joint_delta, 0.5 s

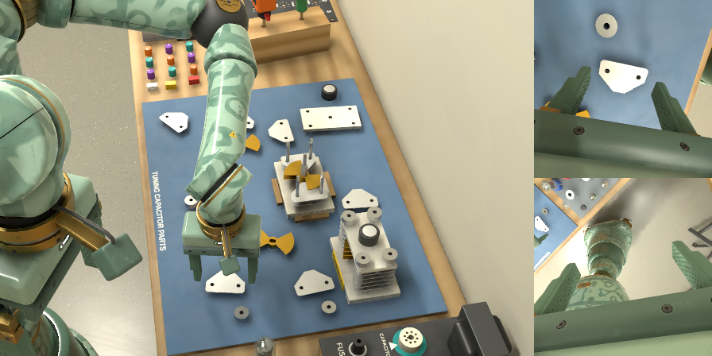R joints 137 47 -102 106 -101 127 -166, 385 -221 1308, 0 0 -100, 0 -100 0, 110. L joints 72 33 -95 106 97 -95 29, 395 121 913, -1 0 -100, -97 -25 1, 73. Torso joints 408. Base. Camera 663 -513 1864, -20 65 -73, 95 30 0

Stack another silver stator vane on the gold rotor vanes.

L486499499489481513491500
